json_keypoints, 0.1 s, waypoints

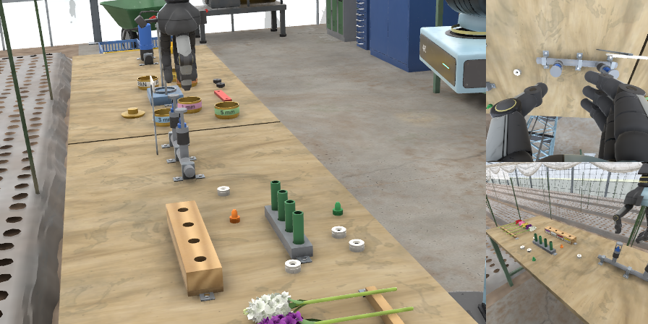R 751 -59 230, 0 0 -100, 23 -97 0, 66, tips 0 -49 177, 30 40 178, 0 40 178, -30 40 178. Camera 567 1677 604, 3 -94 -33, -100 -1 -5
{"arm": {"points": [750.5, -58.7, 349.9, 741.0, -16.8, 229.9, 760.7, -100.8, 230.0], "thumb": [0.0, -49.3, 177.2], "index": [30.3, 40.2, 178.0], "middle": [0.0, 40.4, 178.0], "ring": [-30.3, 40.2, 178.2]}}

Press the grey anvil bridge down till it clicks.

{"arm": {"points": [706.8, -54.5, 389.7, 697.4, -15.6, 269.4, 716.0, -94.7, 269.9], "thumb": [0.0, -43.3, 176.0], "index": [30.3, 40.0, 178.0]}}
